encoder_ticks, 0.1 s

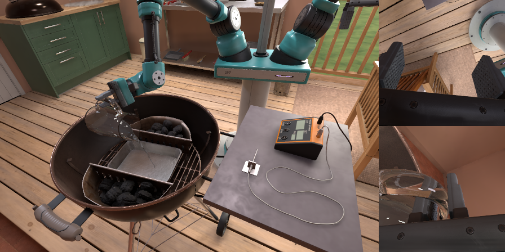R joints 18 48 101 15 -67 83, 717 -534 898, 85 -53 -5, -13 -29 95, 17. L joints 3 4 120 154 -46 -34, 443 256 1087, 19 -1 -98, -70 -70 -13, 94. Camera 1211 -50 1255, -74 -25 -62, -28 96 -5
2251,2590,3194,2214,1284,2996,17,2081,2092,3418,3802,1523,1665,94

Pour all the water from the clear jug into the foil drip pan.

2247,2592,3196,2209,1274,2969,0,2081,2091,3418,3802,1524,1664,94
